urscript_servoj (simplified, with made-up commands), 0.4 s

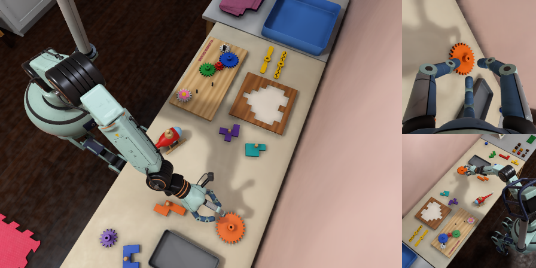R joints 14 37 92 -42 -20 95, 705 -131 91, 82 1 -57, 29 -87 41, 39, tips 0 -27 147, 23 13 147, -24 14 146. Torso joints 149. Base. Camera 683 -237 982, -17 35 -92, 88 47 2
servoj([0.2449, 0.6434, 1.6126, -0.7349, -0.3459, 1.6508])
rq_move(185)
set_thumb([0.000, -0.027, 0.147])
set_index([0.023, 0.013, 0.147])
set_middle([-0.024, 0.014, 0.146])
set_torso([0.149])
set_base([0.000, 0.000, 0.0000])

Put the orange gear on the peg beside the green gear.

servoj([0.2627, 0.6901, 1.5476, -0.7796, -0.3453, 1.6927])
set_index([0.024, 0.013, 0.147])
set_middle([-0.025, 0.015, 0.146])
set_base([0.000, 0.000, -0.0003])
